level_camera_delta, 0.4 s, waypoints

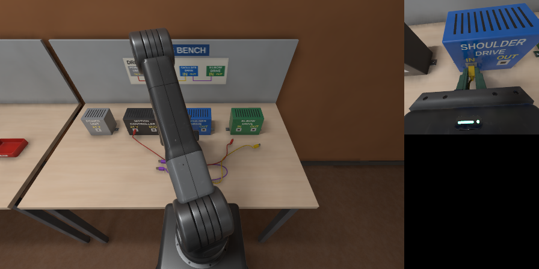R -71 724 666, -1 63 77, 100 0 1, 14. Base. Head 0 48. Camera 777, 0 74 67, 100 0 0

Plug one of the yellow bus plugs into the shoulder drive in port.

R499499511501500500486 B500500500
